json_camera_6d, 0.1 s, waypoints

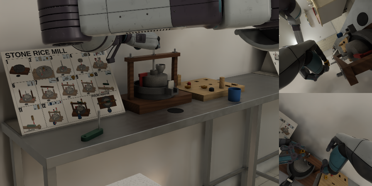R 116 -276 1479, -4 96 28, -70 -22 68, 21, tips 24 29 134, 25 87 135, 9 54 93. L 47 -201 1422, 21 -6 98, -98 -5 20, 3, tips 21 -41 152, 24 -72 155, 9 -56 79. Base. Camera 419, 0 -97 -25
{"right": {"position": [0.116, -0.276, 1.479], "rotation": [-0.714, 0.171, -0.679, -0.699, -0.224, 0.679], "gripper": 0.021, "thumb": [0.024, 0.029, 0.134], "index": [0.025, 0.087, 0.135], "middle": [0.009, 0.054, 0.093]}, "left": {"position": [0.047, -0.201, 1.422], "rotation": [-0.037, 0.997, 0.069, -0.978, -0.051, 0.204], "gripper": 0.003, "thumb": [0.021, -0.041, 0.152], "index": [0.024, -0.072, 0.155], "middle": [0.009, -0.056, 0.079]}, "base": [0.000, 0.000, 0.000]}

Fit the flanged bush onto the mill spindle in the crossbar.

{"right": {"position": [0.116, -0.275, 1.479], "rotation": [-0.714, 0.171, -0.679, -0.699, -0.224, 0.679], "gripper": 0.022, "thumb": [0.024, 0.029, 0.134], "index": [0.026, 0.088, 0.135], "middle": [0.009, 0.054, 0.093]}, "left": {"position": [0.048, -0.202, 1.419], "rotation": [0.082, 0.995, 0.065, -0.979, 0.069, 0.190], "gripper": 0.000, "thumb": [0.023, -0.056, 0.148], "index": [0.027, -0.057, 0.149], "middle": [0.009, -0.055, 0.080]}, "base": [0.000, 0.000, -0.001]}
